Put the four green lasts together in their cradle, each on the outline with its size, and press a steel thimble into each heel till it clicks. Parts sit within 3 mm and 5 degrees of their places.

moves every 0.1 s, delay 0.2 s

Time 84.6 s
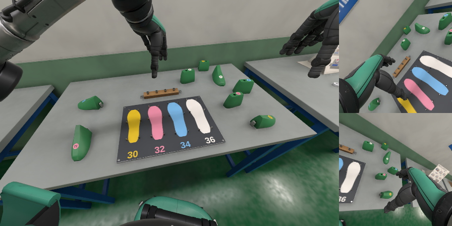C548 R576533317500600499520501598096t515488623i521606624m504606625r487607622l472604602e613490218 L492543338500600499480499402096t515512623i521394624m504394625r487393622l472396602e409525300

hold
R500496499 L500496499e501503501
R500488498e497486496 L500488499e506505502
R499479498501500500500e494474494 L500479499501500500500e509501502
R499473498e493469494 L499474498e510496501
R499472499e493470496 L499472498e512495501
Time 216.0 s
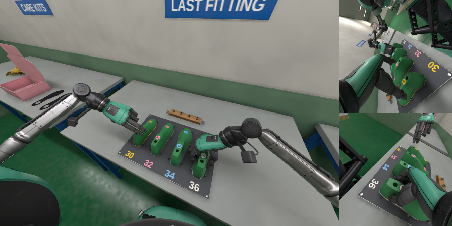C544 R530614296491596474406500535038t515518624i520571625m505571625r488569622l472588610e608582238 L461598328540590519421523557096t515512623i523396625m506394625r490460566l479461560e386570264

Rt500499500i500501500m500501500r500501500l500501500 L527499521497488505500t500484501i500511500m500512500
L537499529496483507500t500486500m500512500
Rt500499500i500502500m500502500r500502500l500502499 L545499535494479507500t500489500m500512500
Rt500499500i500502500m500502500r500503500l500503499 L549498538493477507500t500489500i501505499m500512500
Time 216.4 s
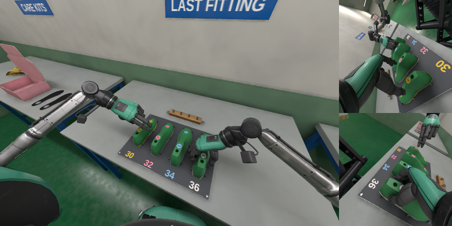C544 R530614296491596474406500535041t515516625i520572626m504572625r488570622l472588609e608582238 L469598334532592520414520546079t515499625i523407627m506403625r490460566l479461560e390572269

R501496500t500497500i500504500m500504500r500504500l500504499 L550498539493477507500t500491500i501511500m500512500
R500491500t500492500i500509500m500509500r500511500l500508497 L550498539493477507500i500512500m500512500
R500482500t500488500i500513500m500514500r500516500l500511495 L550501539492478506500t500496500i500512500m500511500
R501474499t500491500i501512500m500512500 L549505540491478505500i500505500m500505500
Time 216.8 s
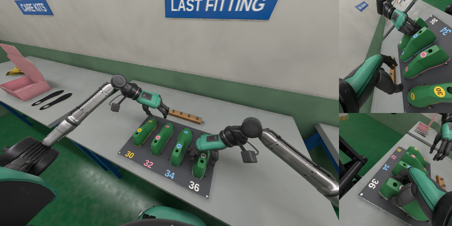C544 R530613296491596474406500535047t515514625i520576626m505575626r488574622l472592608e608582238 L488598349515597517402513516054t515486624i524416625m506418626r490460566l479461560e404576285

R506469499503500499500r500508499 L549514540491478505500t500497500i500505500m500504500
R512468498507500497500t500499500l500501500 L547523538492479504500t500497500i500503500
R521474495512500496500l500498501 L539529531493482503500t499500500i500501500m500501500
R527483493515500495500l500497501 L529530523495487502500t500496499i500503499m500503499l500500499
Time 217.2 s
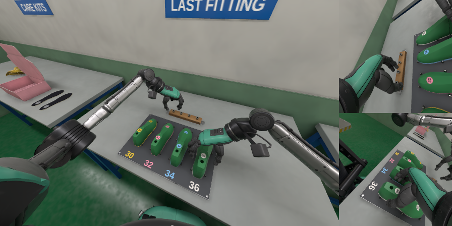C544 R531602296492597477406500535070t515504625i521589626m504589626r488589622l472602603e610579239 L508602365503600506401504484043t515483624i524425625m506426626r490460566l479461560e426575299

R525493493513500495500l500497502 L516524513498492501500t500498500i500501500m501500500
R518499495510500495500l500497502 L507516505500496500500t500497500i500502500m500501500
R509501498l500496502 L500508502t500494499i500503500m500503499r500500498l500500498
R503501500502500499500 Lt500500501i500499500m500499500r500500501l500500501
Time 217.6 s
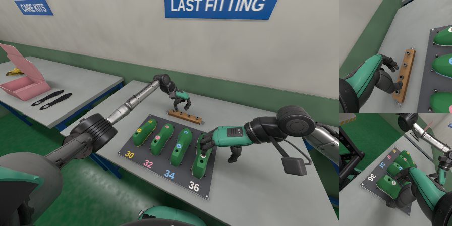C544 R541597294498600496406500535070t515504625i521589626m504589626r487590621l472599605e617571231 L518613373500600499405499468037t515480624i524427625m506428625r490460566l479461559e442573304

Rl500497501 L499501500t500501500i500499500r500500501l500500501
Rl500499501 Lr500500501
Rl500499500
hold
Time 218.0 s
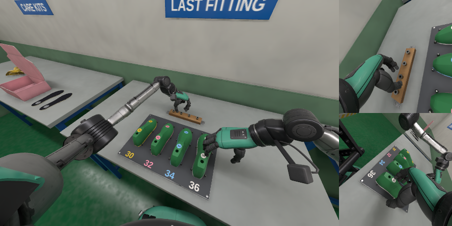C544 R543597294500600499406500535070t515504625i521589626m504589626r487590621l473592608e620569227 L519615373500600499405500468037t515479624i524427625m506427625r490460566l479461560e443573303

L500501500t500495500i500504500m500505500
Rl500498501 L500504500
L501507500i500505500m500505500
Rl500499501 L500511500t500497500i500504500m500505500
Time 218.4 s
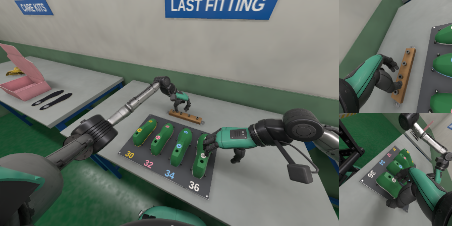C544 R543597294500600499406500535070t515504625i521589626m504589626r487590621l473591608e620569228 L519615373500600499405500468033t515477624i524429625m506429625r490460566l478461560e443573303

Rl500501500 L500511500t500497500i500504500m500505500
L500509500t500497500i500504500m500505500
L500505500t500497500i500505500m500505500
Lt500496500i500505500m500505500
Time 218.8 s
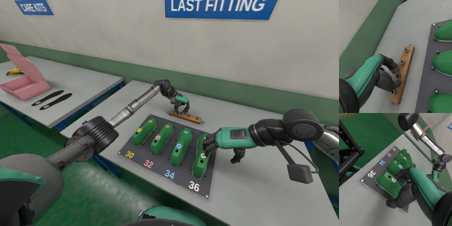C544 R543597294500600499406500535070t515504625i521589626m504589626r487590621l473590609e619569228 L519619373500600499405500468023t515473624i524434625m506435625r490460566l478461560e444575302

Lt500496500i500505500m500505500
Lt500496500i500505500m500505500
Lt500496500i500505500m500505500
Lt499500500i500505500m500506500
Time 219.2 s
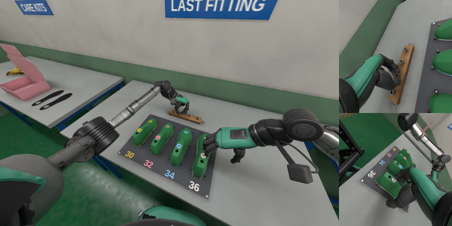C544 R543597294500600499406500535070t515504625i521589626m504589626r487590621l473591609e620569228 L519620373500600499405500468013t515469624i524440625m506441625r490460566l478461560e444575302

Lt500498499i500501499m500501499
Lt500493498i499502499m500502498r500500499l500500499
Lt501487497i499503499m499502498r500500497l501500497
Lt501487496i499504498m499504498
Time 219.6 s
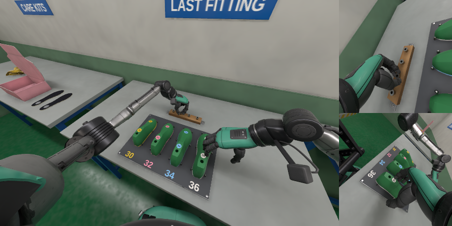C544 R543597294500600499406500535070t515504625i521589626m504589626r487590621l473591609e619569228 L519620373500600499405500468011t515470624i524443625m507445625r490460566l478461560e444575302

Lt501491497i499506498m500505498r500500497l501499497
Lm500505498r500500497l501500497
Lt500493498r500500497
Ri500501500 Lr500500497l500500498
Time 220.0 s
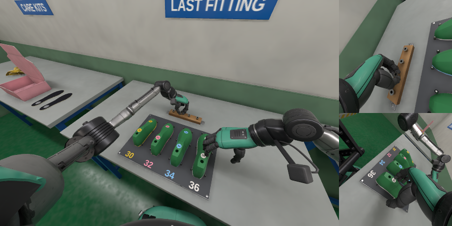C544 R543597294500600499406500535070t515504625i521589626m504589626r487590621l473591609e620569228 L519620373500600499405500468003t516463623i524444625m506446624r490460563l479460556e444575302

Rt500496500i500505500m500503500r500493499l500499500 Lr500500497l500500498
Rt500491500i501511500m501509500r501469490l502481502
Rt500486499i502511500m501514500r502453466l506456490 Lr500499498l500499498
Rt500488499i502510499m502514500r502461451l507450464
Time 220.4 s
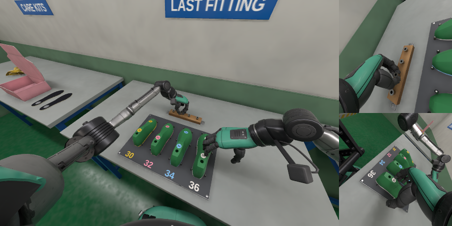C544 R543597294500600499406500535072t515503625i521591626m504590626r488588621l473591609e619569228 L519620373500600499405500468003t515464623i524445625m506447624r490460559l479460554e444575302

Ri502506498r501482458l503470453
Ri501503499r501497479l500492465 Lm500503499r499499499l500499499
Rl499502484
Rr501500498
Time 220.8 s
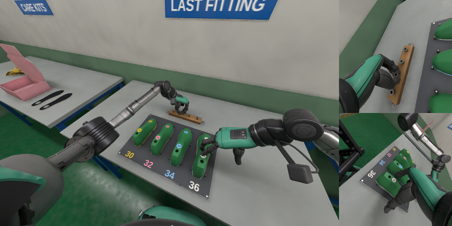C544 R543597294500600499406500535096t515488623i524603625m506606626r489540570l479537569e619569228 L519620373500600499405500468003t515464623i524445625m506447624r491459558l479459552e444575302

Rt500509502i500494501m500495500r500500498l501501497 L500497500i499505498m500504498r500499499
Rt500514502i500488501m500489500 L500492499
R499500505500502500500t500514501i500489500m500489499 L498483497501501500500
R499500514500505500500i500494499m500489500 L496473493
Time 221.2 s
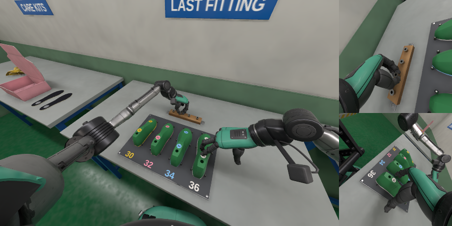C544 R543597294500600499406500535095t515492624i524600626m507603626r490540566l478539560e619569228 L519619373500600499405500468003t515464623i524445625m506446625r490458557l478459551e444575302

R498500529500510500500i500493499m500488500 L490465483500503499500
R498499546500516500500i500489500m500488500 L482462469500506499500
R497499559500521500500t500501498i500489500m500488500 L474467457501509499500
R496499565500524500500t500507500i500489500m500488500 L470474449501511499500
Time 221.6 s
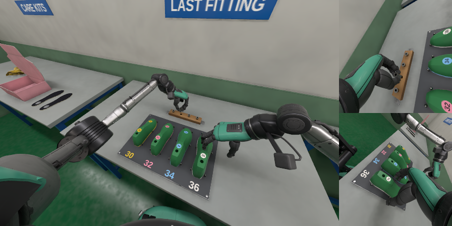C544 R543597300500600499409500542070t515505626i524591626m506590625r490540566l479539560e617572232 L517610370501600501405501470003t515464623i524445625m507446624r490458556l478459551e439574302

R496501568501524500500t500512500i500495500m500495500 L467483445500511499500e452505478
R497502568501524500500t500511500i500495500m500495500 L467491443500512499500e452503473
R497509568501524500500t500505500i500499500m500499500 L467497443500512499500e453501469
R496518567501525499500t500505499i500494499m500494499r500500499l500500499 L468500443500512498500
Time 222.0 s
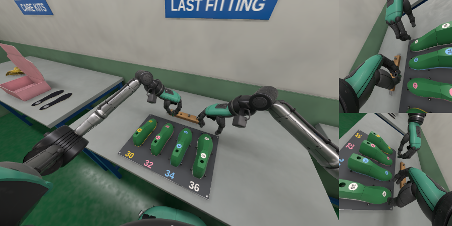C544 R542598329499600498429501571049t515513625i524577626m506576625r490540566l479539560e608577248 L503598348503600503401503485003t515464623i524445625m507446624r490458556l478459551e420577295

R496529561501523499500t500501500i500498500m500499500r500501500l500499500 L469501446499511498500
R497534552502519499500t500502500m500499500l501500500 L471501451499510499500
R499532536502513499500t500511499i499495500m500496499r500500499l500500499 L478502461499508499500
R500524519502507500500t500502500i500499500m500501500r500499500l500501500 L486505474499506500500
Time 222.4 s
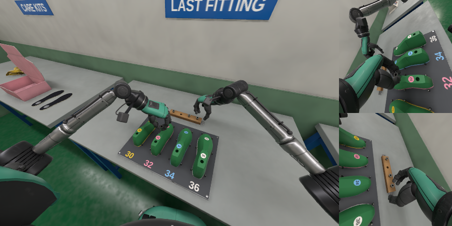C544 R541607355499600497456502590040t515518624i524573625m506572625r490540566l479539559e594578264 L490597325506600504400506501003t515464623i524445625m507446624r490458556l478459551e401576281

R501514508502503500500i500501500l500500501 L493507487499503500500
R501507502m500503501r500500501l500500501 L498507496
L500506499
hold
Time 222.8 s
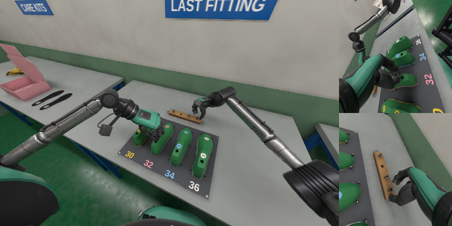C544 R540615363500600499464501593037t515521624i523573625m507573625r490540566l479539560e587579267 L485600316507600503400507507003t515464623i524445625m507446624r490458556l478459551e392572273

hold
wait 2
L500500501
L499502501
L499504501
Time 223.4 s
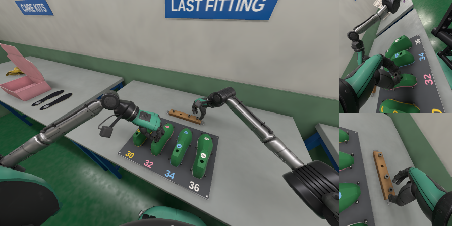C544 R540616363500600499464501593039t515520624i523573625m507574626r490540566l478539560e587580267 L485601316507600503400507507003t515464623i524445625m507446624r490458556l478459551e391573272

L500505501
L500505500
L500505500
L499505500
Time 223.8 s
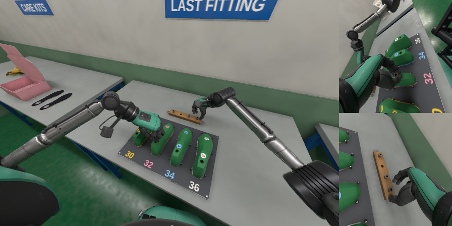C544 R540616363500600499464501593039t515520624i523573625m507574626r490540566l478539560e587580267 L485602317507600503400507507003t515464623i524445625m507446624r490458556l478459551e392573272

L499505500
L499504500
hold
hold
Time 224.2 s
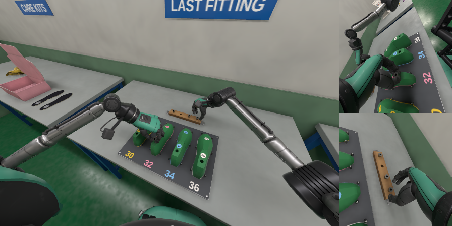C544 R540616363500600499464501593039t515520624i523573625m507574626r490540566l478539560e587580267 L484604317507600503400507507003t515464623i524445625m507447624r490458556l478459551e391573271

hold
R500502500t500505500i500495500m500494500 Lt501496499i499503499m500502499
R500505500 Lt500499500i500501500m500501500
R500509500t500505500i500495500m500494500 Lt500501500i500499500m500499500
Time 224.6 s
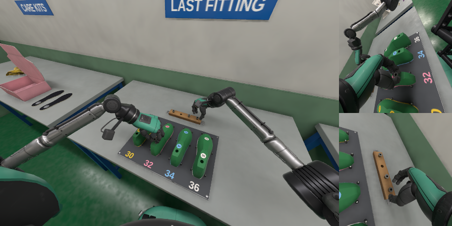C544 R540616363500600499464501593038t515520624i523573625m507573626r490540566l478539560e587580267 L484605317507600503400507507003t515464623i524445625m507447624r490458556l478459551e391573271

R500511500t500504500i500495500m500494500 Lt500502500i500498500m500498500
R500511500t500504500i500495500m500494500 Lt500502500i500498500m500497500
R500507500t500504500i500494500m500494500 L500499500t500503500i500497500m500497500
R500503500t500504500i500494500m500494500 L500495500t500509500i500490500m500488500r500500503l500500502
